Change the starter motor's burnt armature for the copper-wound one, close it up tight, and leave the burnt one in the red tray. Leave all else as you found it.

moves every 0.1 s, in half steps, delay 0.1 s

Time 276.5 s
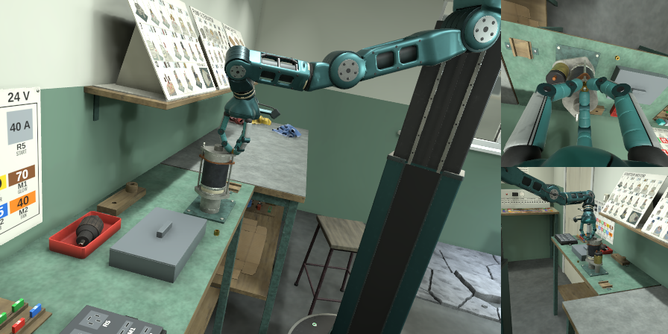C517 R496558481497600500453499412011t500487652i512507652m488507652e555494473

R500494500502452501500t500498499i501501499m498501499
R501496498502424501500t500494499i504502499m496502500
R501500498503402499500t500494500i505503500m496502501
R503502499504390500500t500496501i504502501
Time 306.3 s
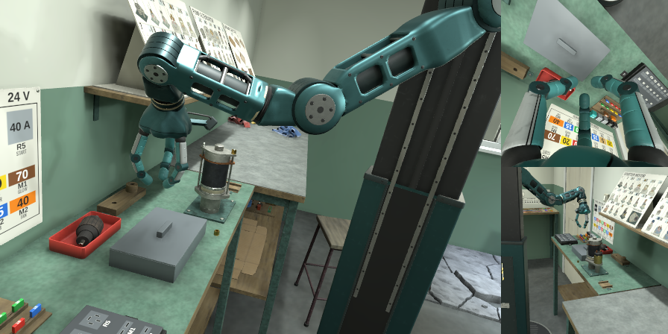C517 R462562412498600501492501400026t500479652i518510652m481511653e527512403

R545554578501538498500
R546554576501538498500
R547554577501538498500
R550552576501540498500
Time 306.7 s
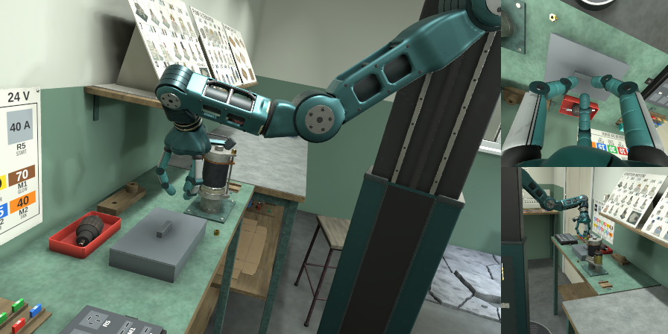C517 R472574429501600501464501407026t500479652i518510652m481511653e531517412

R553552575501540498500
R554552573503540499500
R554554567503540499500
R552558546502540501500
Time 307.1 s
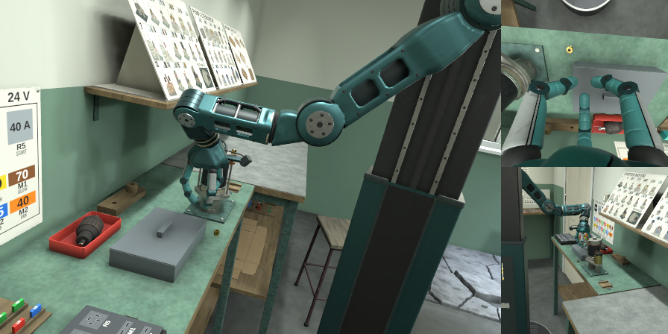C517 R484587447502600501435502424026t500479652i518510652m481511653e537521423

R546562524499536502500
R533552505498528504500
R518536494498518504500
R508518492499508502500
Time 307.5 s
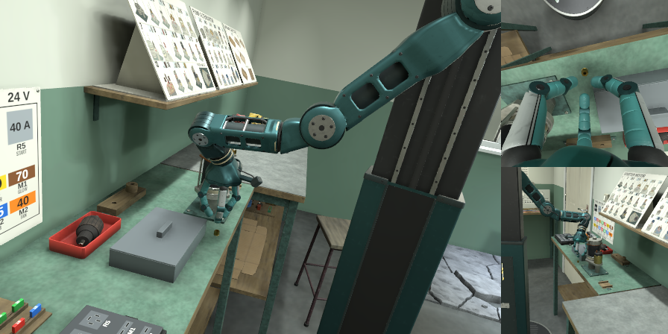C517 R493599452500600500419500442026t500479652i518510652m481511653e540523425

hold
R498500499500500500500
hold
hold
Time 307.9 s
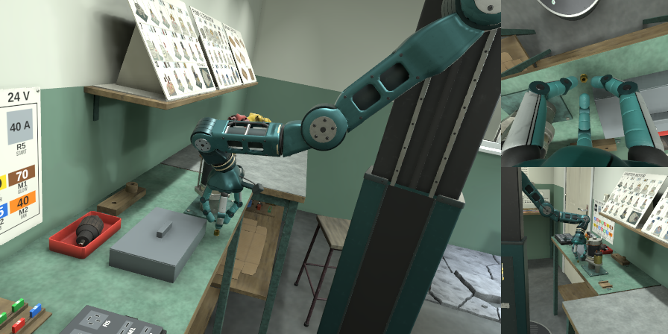C517 R493601451500600500418500443026t500479652i518510652m481511653e540523425

R502508501
R502518501
R501528503
R499532502501502498500
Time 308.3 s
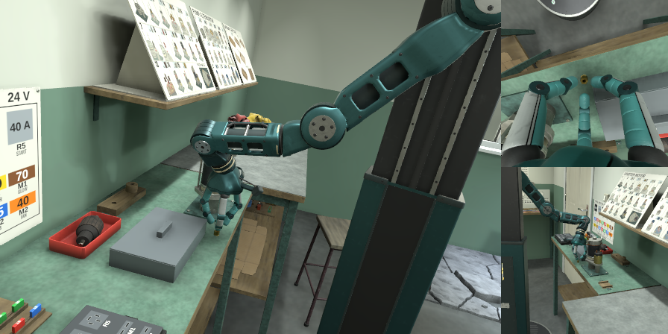C517 R493602451500600500418500443026t500479652i518510652m481511653e539523425

R499526502
R500514500500500500500
R500506500
R500502500
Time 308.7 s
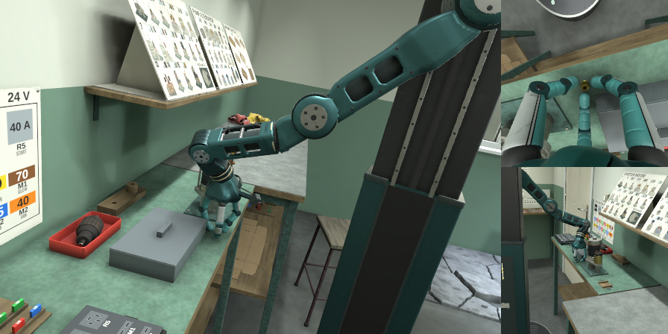C517 R493608452501600500417500444026t500479652i518510652m481511653e534518427

hold
hold
Rt500503500i498499500m503498500
Rt500505500i496498500m505497500
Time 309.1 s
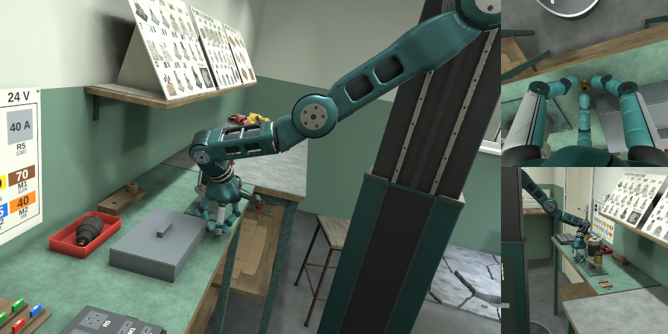C517 R493608452500600500417500444026t500479652i518510652m481511653e534518427

Rt500505500
Rt500505500i496498500m505497500
Rt500505500i496498500m505497500
Rt500505500i496498500m505497500
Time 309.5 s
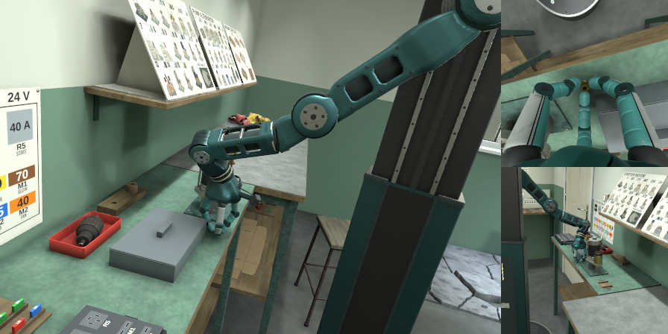C517 R493608452500600500417500444013t500486653i513508652m487507653e534518427

Rt500505500i496498500m505497500
Rt500503498i497498498m504497497
Rt500509495i489493493m512493492
Rt500515491i481489487m520489486
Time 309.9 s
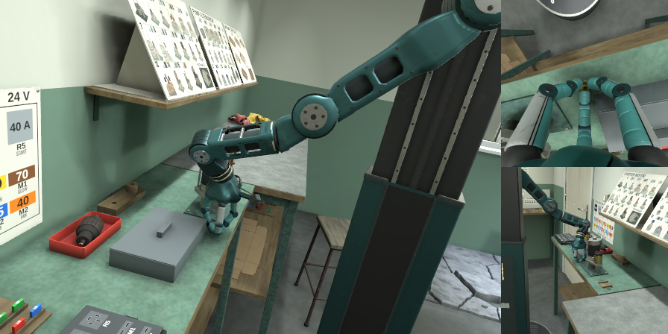C517 R493608452500600500417500444009t500488653i512507653m489506653e534518427

R500498500t500517490i479488486m521488485
R500490500t500516491m521488486
R499480502500498500500
R496464509500488500500
